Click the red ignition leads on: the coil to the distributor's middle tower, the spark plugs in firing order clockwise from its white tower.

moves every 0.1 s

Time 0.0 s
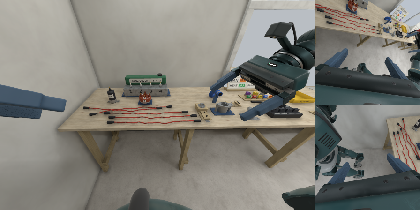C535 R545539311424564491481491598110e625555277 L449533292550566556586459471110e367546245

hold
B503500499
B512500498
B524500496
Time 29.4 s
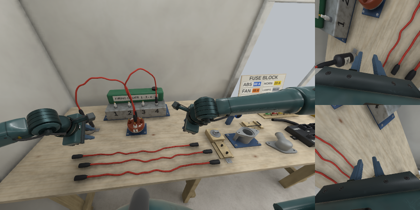C535 R535596346499585553526449582029e608531301 L422602333503586552521550416030e369546252

R515509492497492473500e476488517 L478504489499499528500
R514511491493493473500e473490518 L478506488494500527500
R514511492490494475500 L479508487489499526500
R513513491486495476500 L481509487484497523500
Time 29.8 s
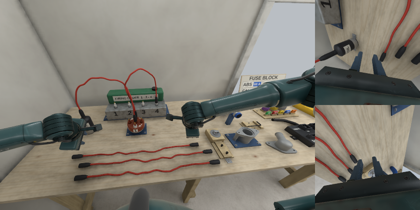C535 R541601343527585545498454589029e597527308 L413605328469585542502545411030e372546259

R513513490483497478500 L483510486481495520500
R512513489481499479500 L484510485478493518500
R511512490480501480500 L485509486478491516500e518497530
R510511491481502483500 L488508487480491513500
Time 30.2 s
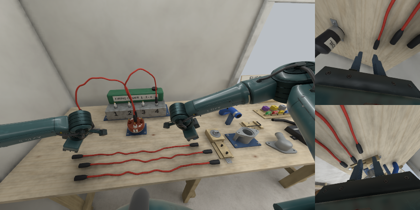C535 R546606338552583521488483598029e585527314 L406609322445583511504516401030e378546271

R509509492484502486500 L490507489483492511500e517498523
R506506494489501489500 L493505492487494508500e513496517
R504504496493501493500 L496502495492495505500e510497512
R502501498497500497500 L498501497496497503500e505499506
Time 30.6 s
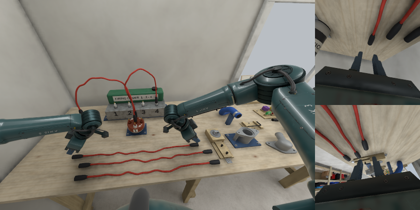C535 R549609336563577508488500599029e578530317 L404611319436577493512500401030e384544279

R501501499499500499500
R500500500
hold
R500501500 L500501500
R500507500 L500508499e501496502
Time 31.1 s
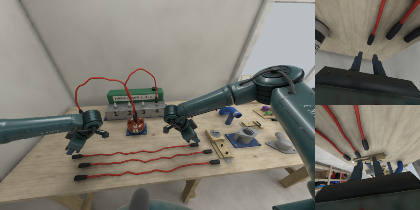C535 R549609336564577508488500599029e577530318 L404612319436576492512500401030e384544279

R501515501 L499515498e503496504
R502522501e498506502 L499522499e504502504
R502526501e495513503 L500526499500501500500
R500525500 L500526499
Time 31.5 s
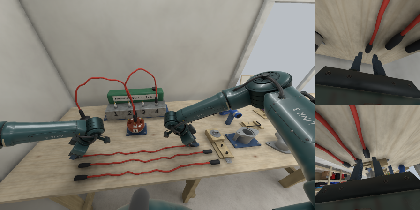C535 R549618336564577507488500599029e576534319 L403621318436576492511499401030e386545281

R500521500 L500522499
R500513500 L500514500
R500508500 L500508500
R500504500 L500504500
